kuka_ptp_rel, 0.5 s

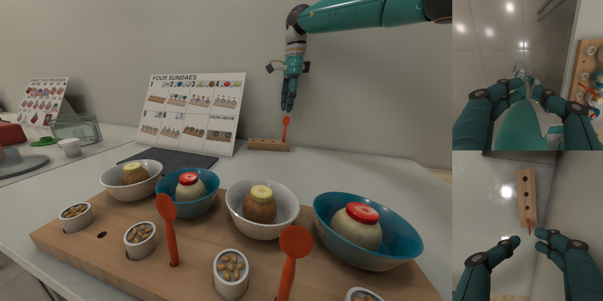R joints 70 81 -54 59 -90 96 -134, 476 -578 157, 0 -1 -100, 63 -78 1, 21, tips 0 -20 146, 12 19 147, -12 19 146. L joints 137 98 -108 131 -55 81 -10, 289 250 268, 1 -16 -99, 43 -89 15, 15, tips 0 17 145, 12 -16 146, -12 -16 147. Torso joints 488. Base. Head -40 22. Camera 179 -59 223, 71 -59 -37, -64 -77 0

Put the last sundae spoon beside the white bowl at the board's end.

R: PTP_REL {A1 -0.49, A2 -0.28, A3 -0.10, A4 -0.17, A5 -0.14, A6 -0.88, A7 -1.42}
R: GRIP(21.4)
L: PTP_REL {A1 1.19, A2 8.88, A3 1.78, A4 0.02, A5 -2.44, A6 5.53, A7 15.54}
L: GRIP(15.5)
